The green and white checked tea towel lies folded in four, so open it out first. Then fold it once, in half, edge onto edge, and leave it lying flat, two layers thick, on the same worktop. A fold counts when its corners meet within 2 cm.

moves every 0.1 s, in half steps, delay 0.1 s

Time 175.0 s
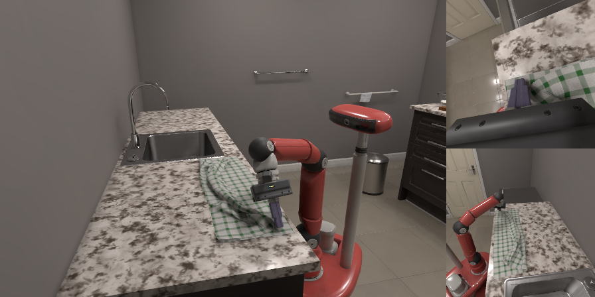C519 R539622425518584449402512484000e587603511

R498506501
R499504503
R499504503
R499506503
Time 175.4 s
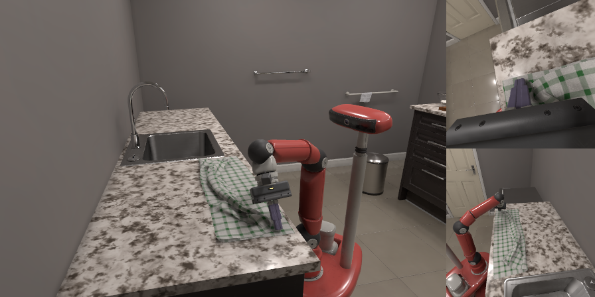C519 R539623425518584449402512484000e587603511

R499498503
hold
hold
hold
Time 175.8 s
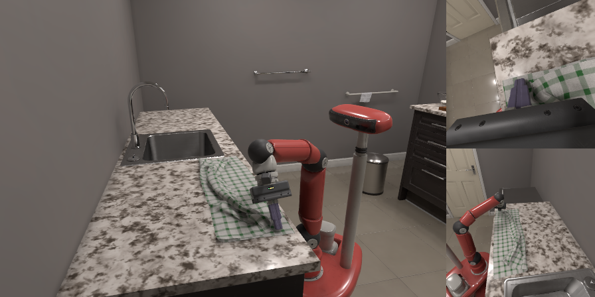C519 R539623425518584449402512484000e587603511

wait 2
R501500502
R504500500
R509498499
R513500499
R516500499
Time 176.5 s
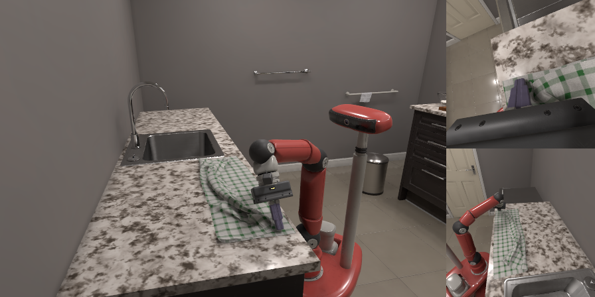C519 R540623424518584449402512484000e588603511

R514500500
R509498499
hold
hold
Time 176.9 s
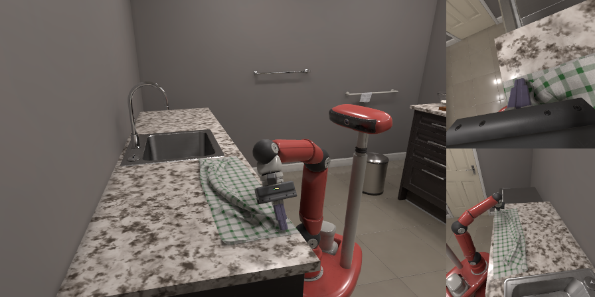C519 R542623424518584449402512484000e590603511

R499500503
R499496503500500500510
R496482500500500500507
R490468499498498501528
